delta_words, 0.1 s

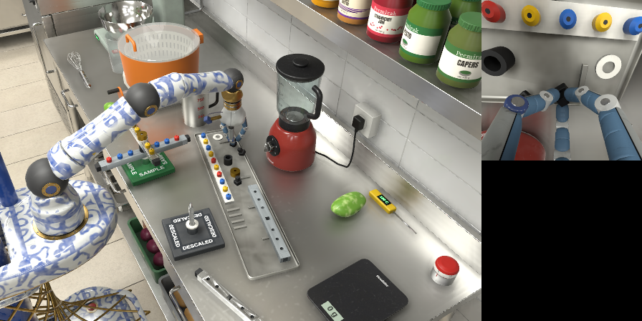R -5 1068 1353, 3 100 6, 14 -6 99, 11, tips 0 -12 147, 12 6 146, -13 8 147. Base. Camera 1107, 1 65 76, 100 -2 0

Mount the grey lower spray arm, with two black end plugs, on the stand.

R left 3 near 2 ccw 10 close 11t500509496i490496495m511492493 B500500500
